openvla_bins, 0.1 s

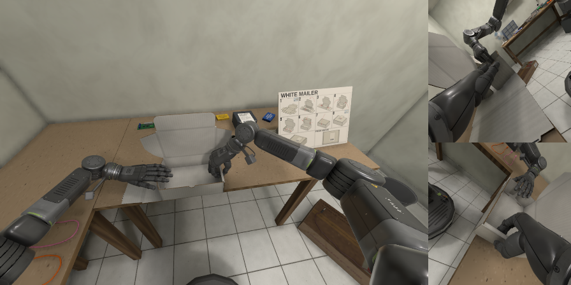R 27 131 637, 7 73 67, -99 15 -5, 4, tips 15 38 122, 22 57 123, 8 57 123, -10 44 56, -22 42 51. L -255 186 642, 46 62 64, -89 35 30, 29, tips 55 -104 74, 27 -144 96, 4 -153 102, -18 -145 97, -40 -122 86. Base. Head -10 38. Camera 1350, 1 -74 -67

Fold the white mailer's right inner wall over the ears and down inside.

128 128 128 128 128 128 0 128 129 127 128 128 128 128 127 128 128 128 128 128 128 128 128 128 128 128 128 128 72 128 128 128 128 128 128 128 128 128 128 128 128 128 128 128 128 128 128 128 128
